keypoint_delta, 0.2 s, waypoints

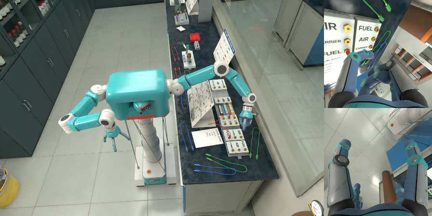R -363 1040 699, 0 100 0, 100 0 4, 126, tips 0 -73 123, 72 0 123, 0 72 123, -72 0 123. L 466 1214 857, -18 72 -67, 90 -15 -41, 0, tips 0 -16 98, 20 0 123, 0 16 73, -20 0 123. Base. Camera 2226, -6 74 67, 100 8 0

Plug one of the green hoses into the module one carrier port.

R500500502500499499500499499t500500500 L500500501500499500500499500t500493487i501500499m500501506r500500500 B557500501
